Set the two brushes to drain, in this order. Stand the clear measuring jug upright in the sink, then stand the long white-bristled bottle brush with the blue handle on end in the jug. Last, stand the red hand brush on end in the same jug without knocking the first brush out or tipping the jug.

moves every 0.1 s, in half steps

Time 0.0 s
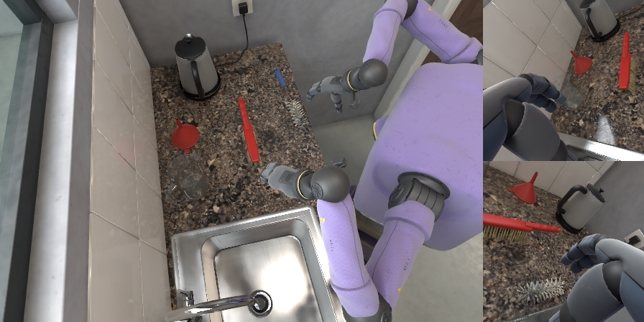C564 R555709403501600500418501557083t517489604i526592607m507592607e611664457 L516682322500600500583500444083t517511604i526408607m507408607e553683252

R504498500 L504496500
R504492500 L504492500
R504480500e504484498 L506480500e508476496
R504464500e506468496 L506464500e516454492
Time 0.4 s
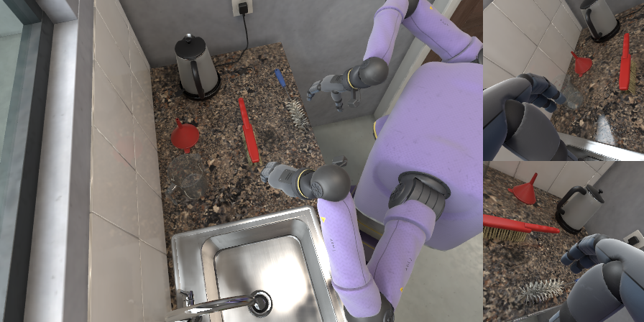C564 R555706403501600500418501557083t517489604i526592607m507592607e611663456 L516679322500600500583500444083t517511604i526408607m507408607e554681252

R506452498500500502500e510458494 L506450498500500502500e520436490
R506446500e510456494 L506444498e522428493
R504446502e510456494 L504446500e520430494
R502454502e508460494 L502454502e516438496
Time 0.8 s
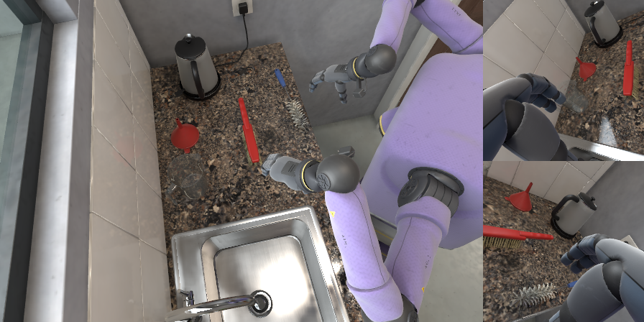C564 R555695403500600500418500557083t517489604i526592607m507592607e614653455 L516668322500600500583500444083t517511604i526408607m507408607e558666250

R502462500e506464494 L502462502e512448496
R502464500e504466496 L502464500e512450496
R502460500e504462496 L504460500e512446496
R504456502e506458496 L504454502e514442496
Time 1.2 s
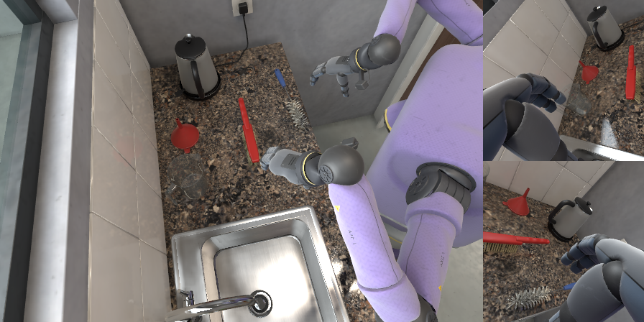C564 R555687403501600500418500557083t517489604i526592607m507592607e615645454 L516660322500600500583500444083t517511604i526408607m507408607e561655249

R504456502e506460496 L502456502e514440498
R502462502e504466496 L502462502e512446498
R502474502e500470498 L502472502e508458496
R502488500 Le504476496
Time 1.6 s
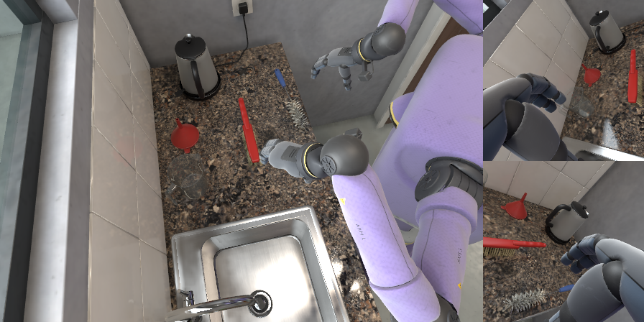C564 R555681403501600500418500557083t517489604i526592607m507592607e616637454 L516653322500600500583500444083t517511604i526408607m507408607e564643248

R502496500500500500500
hold
hold
L504496500
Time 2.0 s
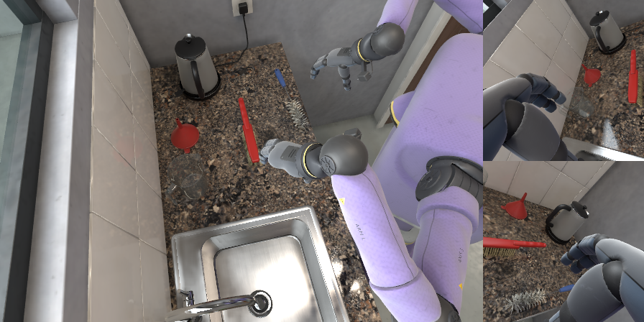C564 R554681403501600500418501557083t517489604i526592607m507592607e616636454 L515653322500600500583500444083t517511604i526408607m507408607e564643248

hold
L500498498502500500500
L490500498504500502500
L474502493508498504500
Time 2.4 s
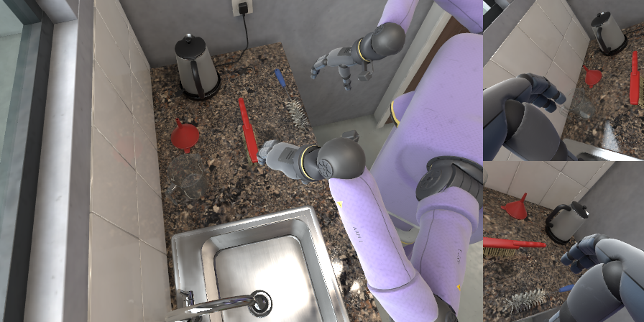C564 R554681403501600500418500557083t517489604i526592607m507592607e616636454 L513654322499600502583502444083t517511604i526408607m507408607e563644248

L458508491514496504500
L442514487518496506500e486542496
L430524484518496508500
L420532484518496510500
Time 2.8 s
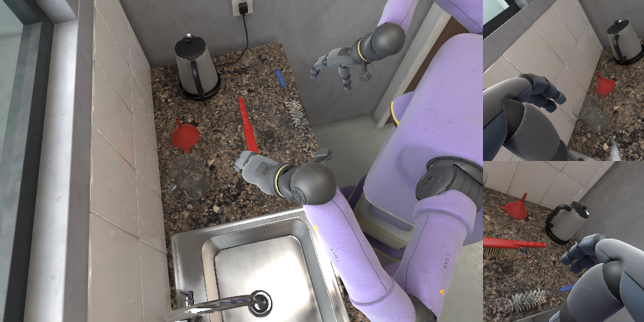C564 R554681403501600500418500557083t517489604i526592607m507592607e616636454 L499658319494599515584513447083t517511604i526408607m507408607e560653247

L412546488520494510500
L408560492518494512500
L408572498516494512500e468578521
L410582508512494512500e467586531
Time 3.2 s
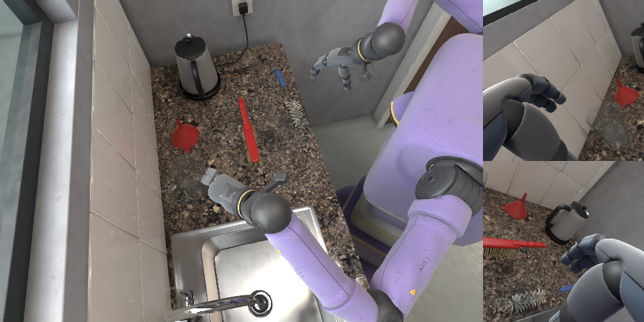C564 R554681403501600500418500557083t517489604i526592607m507592607e616636454 L478672318486595527584526453083t517511604i526408607m507408607e554670250

L415590522508496514500
L425598532504500514500
L435600545500502514500
L447594555498502514500
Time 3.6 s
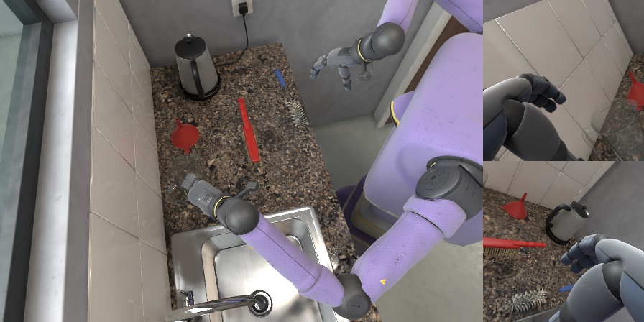C564 R554681403501600500418500557083t517489604i526592607m507592607e616636454 L461694326477593529582535454083t517511604i526408607m507408607e547687260

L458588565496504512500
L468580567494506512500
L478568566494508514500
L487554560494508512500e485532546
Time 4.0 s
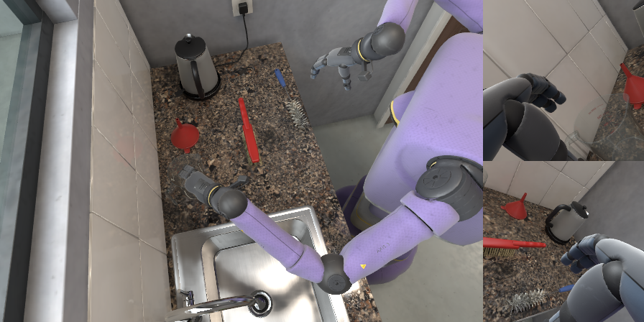C564 R554681403501600500418500557083t517489604i526592607m507592607e616636454 L454711340470592527576540448083t517511604i526408607m507408607e542699272

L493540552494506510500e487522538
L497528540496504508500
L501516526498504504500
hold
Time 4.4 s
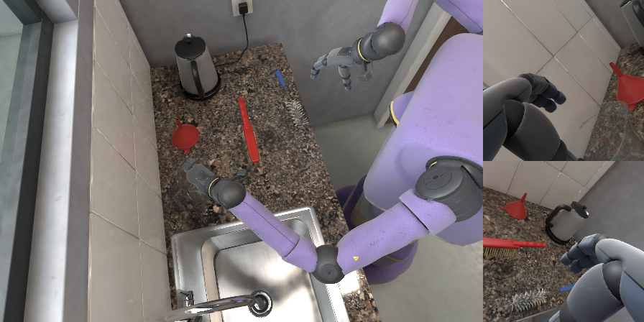C564 R554681403501600500418500557083t517489604i526592607m507592607e616636454 L453717347468591525572541445083t517511604i526408607m507408607e541702278

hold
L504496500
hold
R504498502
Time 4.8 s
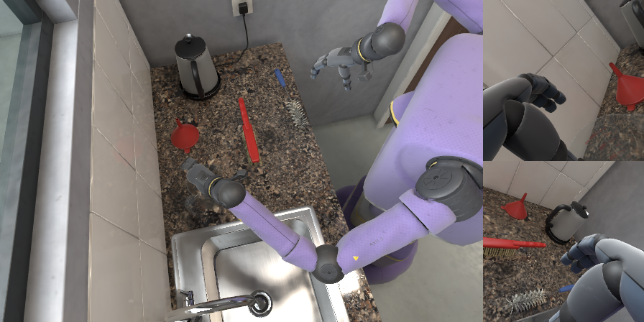C564 R554681403501600500418500557083t517489604i526592607m507592607e616636454 L453717347467591525572541445083t517511604i526408607m507408607e541703279

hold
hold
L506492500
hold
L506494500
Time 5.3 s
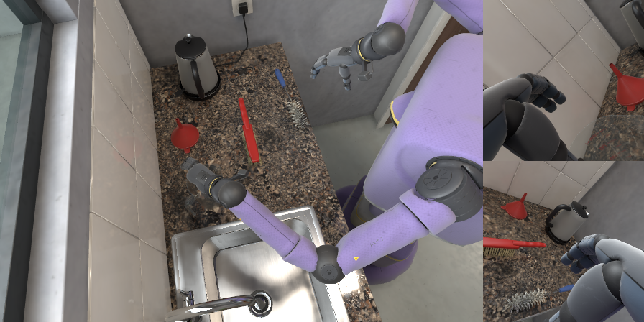C564 R555681403501600500418500557083t517489604i526592607m507592607e616636454 L453716347468591525572541445083t517511604i526408607m507408607e541702278

hold
hold
L512498494t500497501i500503500m500503500
L524500487t500489501i500512500m500512500
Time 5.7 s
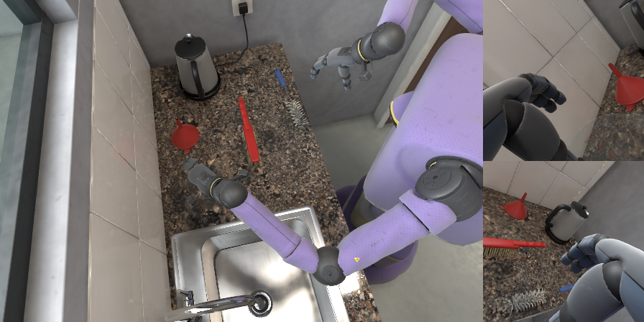C564 R554681403501600500418501557083t517489604i526592607m507592607e616636454 L454717347467591525572541445083t517509605i526410607m507410607e541702277

L541504475500498502500t500489501i500512500m500512500
L555510469t500487500i500511500m500511500
L555524469t500489500i500512500m500512500
L547536475t500488500i500512500m500512500
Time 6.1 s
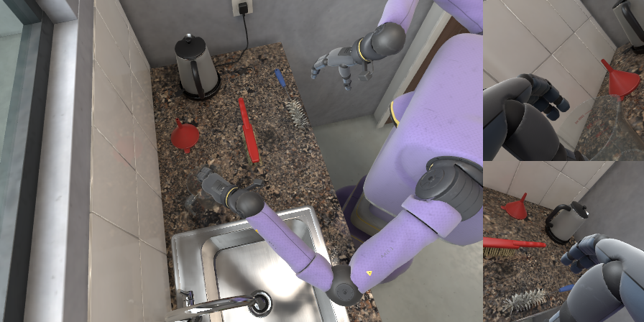C564 R555681403501600500418500557083t517489604i526592607m507592607e616636454 L464721340466591525573542445052t517493606i526426607m507426607e548702266

L530548485t500488500i500512500m500512500
L514554494t500495500i500502500m500501500
L506552500t501486498i500508498m500504499
L502542502t500498500i500504500m500504500
